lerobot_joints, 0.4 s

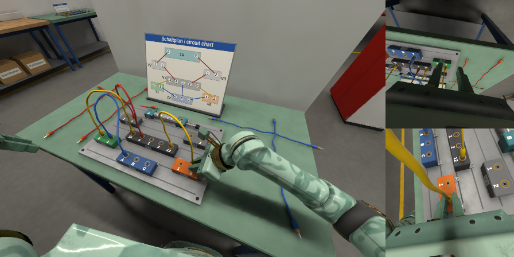R joints 49 22 -64 120 78 -88 25, 364 62 68, 10 63 -77, 99 -16 0, 13. L joints 104 127 -89 126 124 -88 8, 268 520 180, 42 -12 -90, 26 97 -1, 34. Torso joints 346. Base. Head 12 47. Camera 141 17 501, 66 14 -74, 21 -98 0
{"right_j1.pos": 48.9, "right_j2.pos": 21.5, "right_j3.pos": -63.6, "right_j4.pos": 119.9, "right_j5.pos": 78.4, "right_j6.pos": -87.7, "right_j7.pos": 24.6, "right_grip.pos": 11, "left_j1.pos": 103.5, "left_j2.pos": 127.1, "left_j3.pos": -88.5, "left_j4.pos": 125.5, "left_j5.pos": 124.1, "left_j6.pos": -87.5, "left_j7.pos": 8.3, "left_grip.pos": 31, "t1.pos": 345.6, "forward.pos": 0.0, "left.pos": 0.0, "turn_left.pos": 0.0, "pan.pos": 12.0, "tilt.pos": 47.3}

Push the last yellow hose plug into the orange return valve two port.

{"right_j1.pos": 48.9, "right_j2.pos": 21.5, "right_j3.pos": -63.6, "right_j4.pos": 119.8, "right_j5.pos": 78.4, "right_j6.pos": -87.6, "right_j7.pos": 24.4, "right_grip.pos": 25, "left_j1.pos": 103.5, "left_j2.pos": 127.1, "left_j3.pos": -88.7, "left_j4.pos": 125.5, "left_j5.pos": 124.0, "left_j6.pos": -87.4, "left_j7.pos": 8.3, "left_grip.pos": 31, "t1.pos": 345.9, "forward.pos": 0.0, "left.pos": 0.0, "turn_left.pos": 0.0, "pan.pos": 11.9, "tilt.pos": 47.3}
